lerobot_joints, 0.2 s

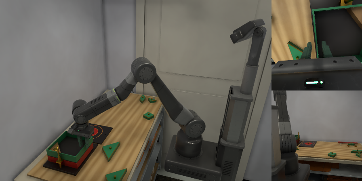R joints -32 46 69 0 64 -59, 589 253 114, 1 0 -100, 100 1 1, 30. Torso joints 447. Base. Camera 19 1072 896, 29 -85 -43, -95 -32 0
{"j1.pos": -32.0, "j2.pos": 46.3, "j3.pos": 69.5, "j4.pos": -0.2, "j5.pos": 63.6, "j6.pos": -58.7, "grip.pos": 27, "t1.pos": 446.9, "forward.pos": 0.0, "left.pos": 0.0, "turn_left.pos": 0.0}

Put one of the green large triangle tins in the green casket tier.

{"j1.pos": -31.9, "j2.pos": 43.7, "j3.pos": 69.2, "j4.pos": -0.2, "j5.pos": 66.6, "j6.pos": -56.3, "grip.pos": 29, "t1.pos": 446.9, "forward.pos": -0.1, "left.pos": -0.2, "turn_left.pos": 0.0}
